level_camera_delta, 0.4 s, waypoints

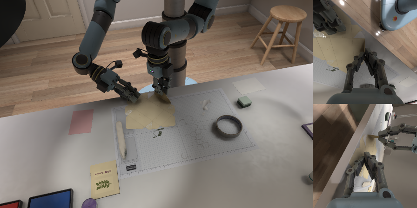R -98 565 562, 82 45 -37, 40 -90 -19, 0. L -1 542 572, 5 100 4, 66 -6 75, 0. Camera 580, -3 73 68, 100 4 0

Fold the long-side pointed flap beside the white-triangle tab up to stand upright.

R475473512499500499501 L513498473500499500500
